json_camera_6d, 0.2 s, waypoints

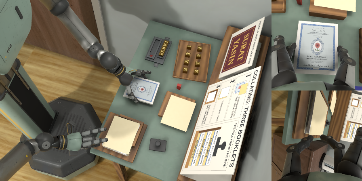R -165 229 1388, 87 9 48, 47 -46 -75, 19, tips 0 -19 145, 23 102 129, 0 17 146, -23 102 130. L 23 -11 1544, 61 52 59, -32 85 -41, 115, tips 0 68 146, 23 -91 139, 0 -64 147, -23 -90 139. Base. Camera 1413, -4 -44 -90
{"right": {"position": [-0.165, 0.229, 1.388], "rotation": [-0.153, -0.881, 0.448, 0.468, -0.464, -0.752], "gripper": 0.019, "thumb": [0.000, -0.019, 0.145], "index": [0.023, 0.102, 0.129], "middle": [0.000, 0.017, 0.146], "ring": [-0.023, 0.102, 0.130]}, "left": {"position": [0.023, -0.011, 1.544], "rotation": [0.721, -0.062, -0.691, -0.322, 0.853, -0.412], "gripper": 0.115, "thumb": [0.000, 0.068, 0.146], "index": [0.023, -0.091, 0.139], "middle": [0.000, -0.064, 0.147], "ring": [-0.023, -0.090, 0.139]}, "base": [0.000, 0.000, 0.000]}

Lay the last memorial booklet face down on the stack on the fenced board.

{"right": {"position": [-0.173, 0.232, 1.383], "rotation": [-0.153, -0.881, 0.448, 0.467, -0.464, -0.753], "gripper": 0.019, "thumb": [0.000, -0.019, 0.145], "index": [0.023, 0.102, 0.130], "middle": [0.000, 0.018, 0.146], "ring": [-0.023, 0.104, 0.129]}, "left": {"position": [0.023, -0.011, 1.544], "rotation": [0.719, -0.058, -0.693, -0.325, 0.852, -0.409], "gripper": 0.101, "thumb": [0.000, 0.048, 0.149], "index": [0.023, -0.086, 0.142], "middle": [0.000, -0.030, 0.149], "ring": [-0.023, -0.084, 0.142]}, "base": [0.001, 0.000, 0.000]}
